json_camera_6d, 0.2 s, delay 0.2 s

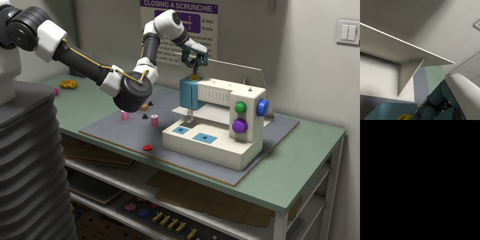R 58 -181 1528, 5 90 43, 90 -22 37, 0, tips 21 44 81, 18 45 124, 6 44 74, -10 40 66, -22 39 60. Base. Camera 1570, -2 -91 -42
{"arm": {"position": [0.058, -0.181, 1.528], "rotation": [-0.427, -0.376, 0.822, 0.903, -0.223, 0.367], "gripper": 0.000, "thumb": [0.021, 0.044, 0.081], "index": [0.018, 0.045, 0.124], "middle": [0.006, 0.044, 0.074], "ring": [-0.010, 0.040, 0.066], "little": [-0.022, 0.039, 0.060]}, "base": [0.000, 0.000, 0.000]}

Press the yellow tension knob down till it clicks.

{"arm": {"position": [0.056, -0.184, 1.526], "rotation": [-0.427, -0.377, 0.822, 0.903, -0.215, 0.371], "gripper": 0.000, "thumb": [0.021, 0.044, 0.081], "index": [0.016, 0.053, 0.126], "middle": [0.006, 0.044, 0.074], "ring": [-0.010, 0.041, 0.066], "little": [-0.022, 0.039, 0.059]}, "base": [0.000, 0.000, 0.000]}
